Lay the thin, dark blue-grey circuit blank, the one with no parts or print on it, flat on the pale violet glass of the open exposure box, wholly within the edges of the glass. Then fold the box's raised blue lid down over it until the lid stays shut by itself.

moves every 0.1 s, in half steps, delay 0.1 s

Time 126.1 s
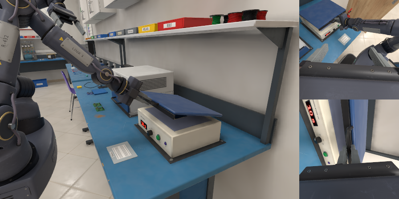C518 R496563434572560535554420526009e404470393 L414483464555568452455476414110e315468458

R489572497e526530533
R492560498498500504500
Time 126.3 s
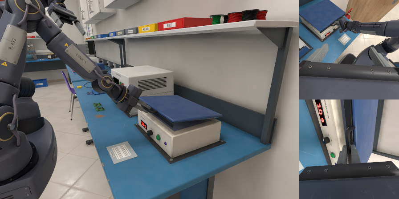C518 R495572433570563534557422527010e406473397 L414483464555568452455476414110e315468458

R496540500
R497524499499500503500
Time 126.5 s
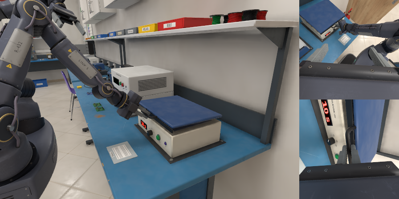C518 R495577433570563534557423528010e409476400 L414483464555568452455476414110e315468458

R498514501
R498508501499500503516
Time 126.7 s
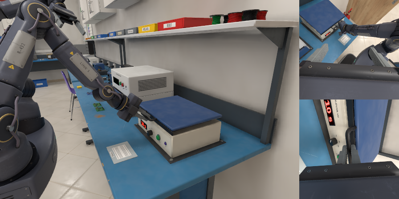C518 R495580433569564534557423528010e410478402 L414483464555568452455476414110e315468458

R498508501
hold
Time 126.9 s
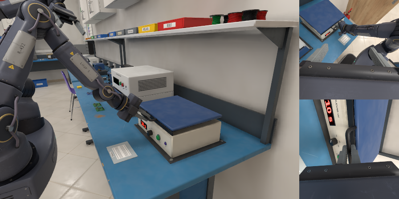C518 R494580433569564534557423528012e410478402 L414483464555568452455476414110e315468458

hold
hold
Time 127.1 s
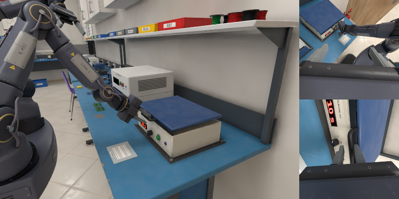C518 R494581433569565533558424528026e410479402 L414483464555568452455476414110e315468458

R501498497502500499500
R499498498
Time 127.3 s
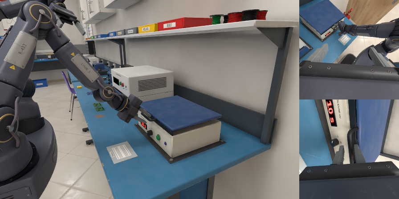C518 R494581433569565533558424528026e411479402 L414483464555568452455476414110e315468458

hold
hold
R491488492
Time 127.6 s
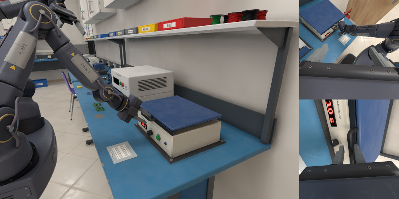C518 R494581434569564534558423528026e411479402 L414483464555568452455476414110e315468458

R478476485500500500540
R465458479500500500540
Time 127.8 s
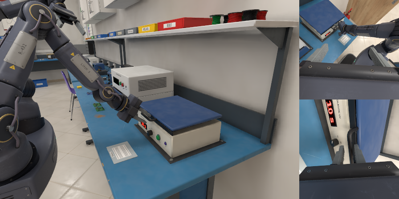C518 R494580433569564534558423528026e410478402 L414483464555568452455476414110e315468458

R457446477500500500540
R457440477500500500540
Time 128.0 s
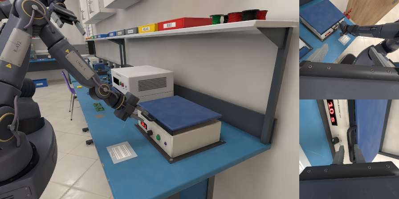C518 R491578432569564534558423528026e406475399 L414483464555568452455476414110e315468458

R460438479500500500540
R467438482500500500540
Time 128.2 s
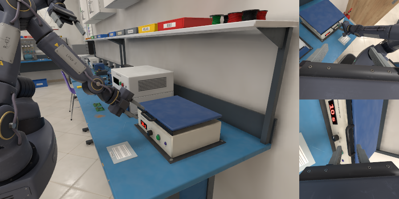C518 R486570429569564534558423528046e400470393 L414483464555568452455476414110e315468458

R472440484500500500540
R481452488500500500540
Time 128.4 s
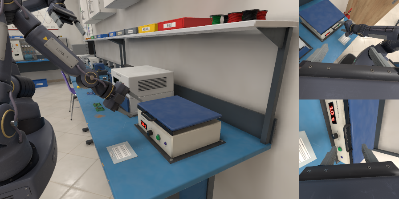C518 R482563427569564534558423528066e394467388 L414483464555568452455476414110e315468458

R488468491500500500540
R494486494500500500531
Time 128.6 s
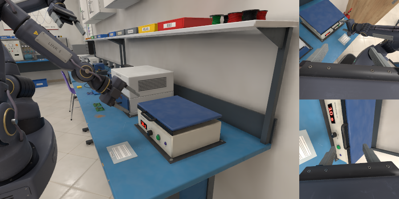C518 R480558426568564534558423528079e389465383 L414483464555568452455476414110e315468458

hold
hold
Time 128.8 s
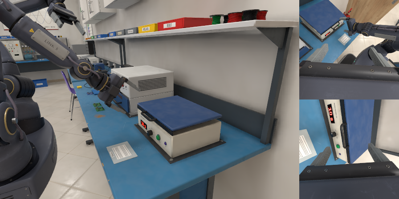C518 R479556426568564534558424528100e388464381 L414483464555568452455476414110e315468458

R499498498
hold
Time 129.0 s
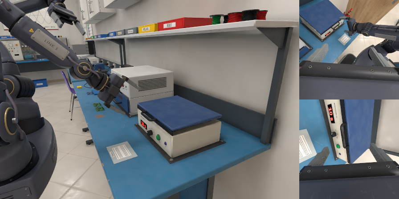C518 R479556426568564534558424528110e388464381 L414483464555568452455476414110e315468458

hold
hold
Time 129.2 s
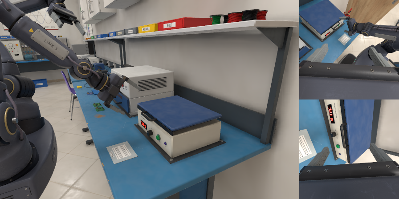C518 R479556426568564534558424528110e387464381 L414483464555568452455476414110e315468458

hold
hold
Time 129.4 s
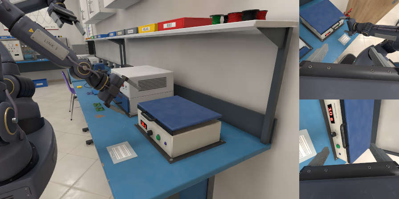C518 R479556426568564534558424528110e387464381 L414483464555568452455476414110e315468458

hold
hold
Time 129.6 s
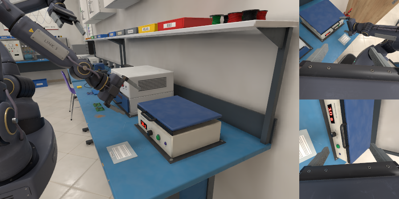C518 R479556426568564534558424528110e387464382 L414483464555568452455476414110e315468458

hold
hold
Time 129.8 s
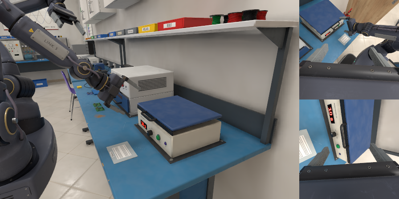C518 R479556426568564534558424528110e387464382 L414483464555568452455476414110e315468458

hold
hold
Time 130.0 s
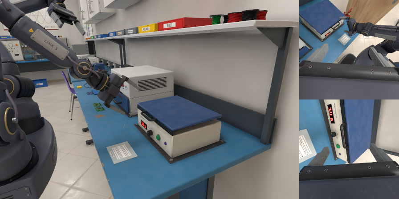C518 R479556426568564534558424528110e387464382 L414483464555568452455476414110e315468458

done
